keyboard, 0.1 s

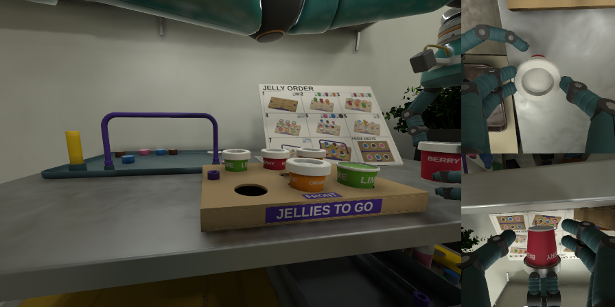R 358 85 235, -5 28 96, -100 0 -5, 57, tips 0 -37 145, 12 37 147, -12 38 147. L 352 22 270, 0 100 -1, -7 1 100, 51, tips 0 35 145, 12 -33 146, -12 -34 146. Base. Head 43 9. Camera 122, 0 16 99, 100 0 0

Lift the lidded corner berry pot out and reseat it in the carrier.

R> d1 r4 s15 k2 e1 j1 z11 L> a13 r14 s2 x15
